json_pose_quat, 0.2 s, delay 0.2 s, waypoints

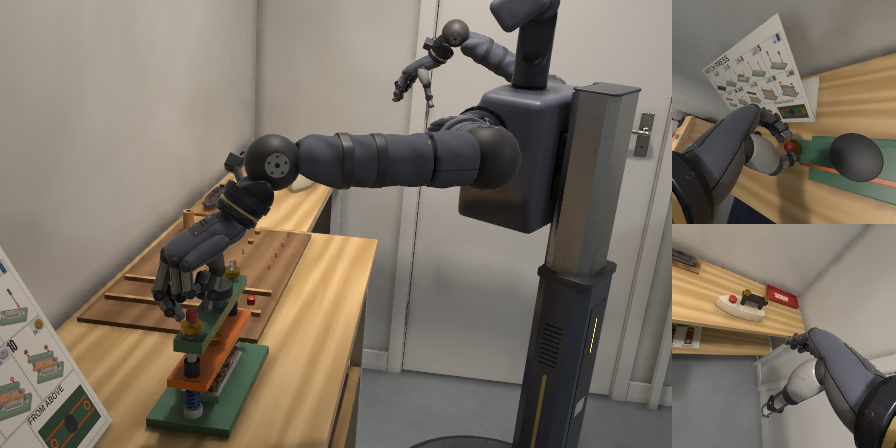R 539 -324 279, 0 0 -100, 100 1 0, 96, tips 15 -12 123, 21 106 124, 4 106 125, -13 107 122, -28 104 102. L 99 837 185, 0 0 -100, -42 -91 0, 23, tips 15 -28 125, 24 -65 126, 6 -66 126, -10 -40 66, -21 -39 59. Base. Camera -587 1397 621, 59 -74 -33, -77 -64 6
{"right": {"position": [0.539, -0.324, 0.279], "rotation": [0.001, -0.704, -0.710, 0.000], "gripper": 0.096, "thumb": [0.015, -0.012, 0.123], "index": [0.021, 0.106, 0.124], "middle": [0.004, 0.106, 0.125], "ring": [-0.013, 0.107, 0.122], "little": [-0.028, 0.104, 0.102]}, "left": {"position": [0.099, 0.837, 0.185], "rotation": [0.001, 0.977, -0.213, -0.001], "gripper": 0.023, "thumb": [0.015, -0.028, 0.125], "index": [0.024, -0.065, 0.126], "middle": [0.006, -0.066, 0.126], "ring": [-0.010, -0.040, 0.066], "little": [-0.021, -0.039, 0.059]}, "base": [0.000, 0.000, 0.000]}

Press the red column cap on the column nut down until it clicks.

{"right": {"position": [0.539, -0.325, 0.279], "rotation": [0.000, -0.707, -0.707, 0.000]}, "left": {"position": [0.101, 0.839, 0.196], "rotation": [0.004, 0.977, -0.215, 0.003], "index": [0.024, -0.066, 0.126], "middle": [0.006, -0.065, 0.126], "ring": [-0.010, -0.040, 0.065], "little": [-0.022, -0.039, 0.058]}, "base": [0.000, 0.000, -0.001]}
